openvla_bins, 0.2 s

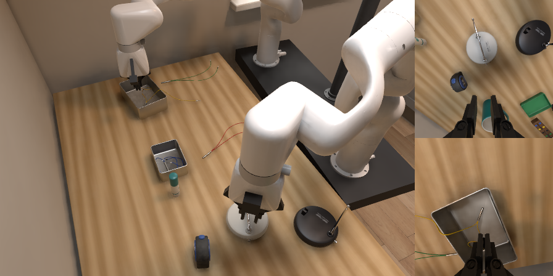R -256 -202 1141, 0 67 74, -99 13 -11, 3. L 94 156 671, 0 67 74, 96 21 -20, 22. Camera 817, 0 -67 -74

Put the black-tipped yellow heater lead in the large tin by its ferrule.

130 133 139 128 128 128 1 128 128 128 128 128 128 63
